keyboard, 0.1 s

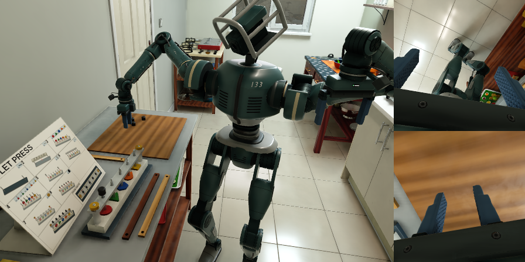R -340 636 1269, 0 100 -1, 17 1 99, 40. L 402 316 687, 0 100 0, -100 0 -7, 110. Base. Camera 740, 1 47 88, 100 -3 0

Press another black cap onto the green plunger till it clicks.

R> a2 f3 w24
